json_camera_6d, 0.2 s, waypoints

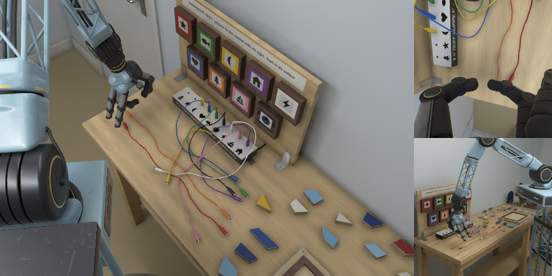R -241 -141 1401, 27 52 81, -71 67 -20, 17, tips 0 -22 158, 30 125 157, 0 19 160, -30 125 157. Base. Camera 1156, 0 -60 -80
{"arm": {"position": [-0.241, -0.141, 1.401], "rotation": [0.647, 0.524, -0.553, -0.713, 0.673, -0.196], "gripper": 0.017, "thumb": [0.000, -0.022, 0.158], "index": [0.030, 0.125, 0.157], "middle": [0.000, 0.019, 0.160], "ring": [-0.030, 0.125, 0.157]}, "base": [0.000, 0.000, 0.000]}

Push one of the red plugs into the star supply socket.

{"arm": {"position": [-0.271, -0.127, 1.403], "rotation": [0.572, 0.718, -0.397, -0.819, 0.527, -0.227], "gripper": 0.017, "thumb": [0.000, -0.022, 0.158], "index": [0.030, 0.125, 0.157], "middle": [0.000, 0.019, 0.160], "ring": [-0.030, 0.126, 0.156]}, "base": [0.000, 0.000, 0.000]}
